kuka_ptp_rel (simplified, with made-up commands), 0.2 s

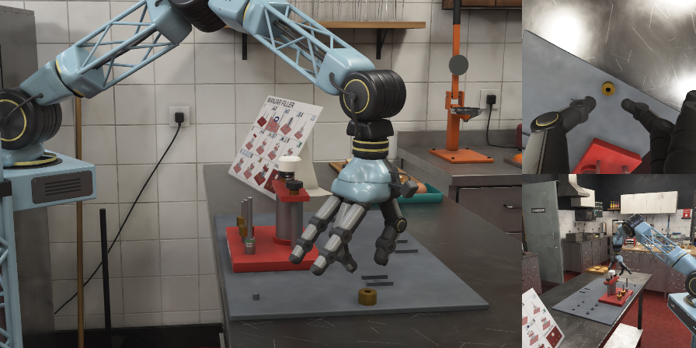R joints 50 55 -36 72 33 64 99, 348 -770 94, 0 1 -100, -99 14 0, 43, tips 0 -35 175, 30 124 157, 0 32 178, -30 124 157. Torso joints 528. Base. Camera -505 -1506 465, 63 75 -20, 77 -64 0

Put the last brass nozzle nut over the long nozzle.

PTP_REL {A1 0.36, A2 1.13, A3 0.48, A4 0.04, A5 0.51, A6 -1.16, A7 -0.36}
